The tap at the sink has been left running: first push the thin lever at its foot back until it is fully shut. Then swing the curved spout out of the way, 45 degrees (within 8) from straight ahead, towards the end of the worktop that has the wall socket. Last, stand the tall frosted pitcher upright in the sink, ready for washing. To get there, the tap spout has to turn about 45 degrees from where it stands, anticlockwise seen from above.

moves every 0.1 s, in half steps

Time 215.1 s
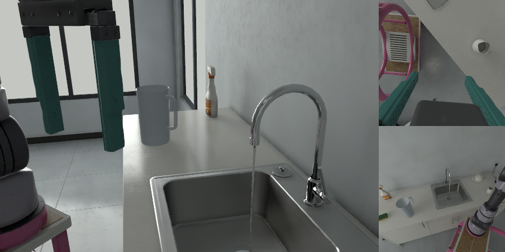C519 R474531328500600500583500445080e406458396

R498498501
R500500506502502499500
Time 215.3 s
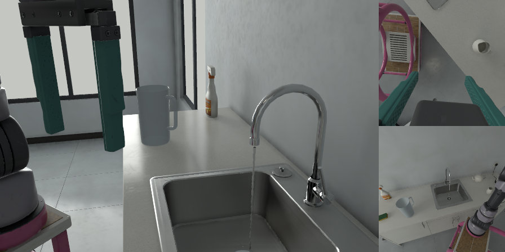C519 R474531328500600500583500444080e406458396

R505504515504504499500
R515514533505508496500
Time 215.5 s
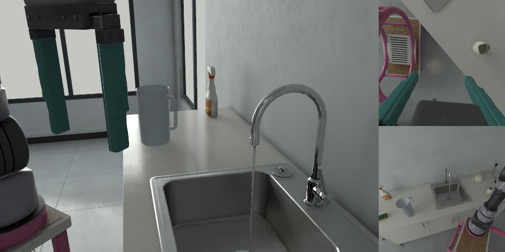C519 R476532330500600502582501443080e406458396

R526524555508514493500
R536530573512518492500
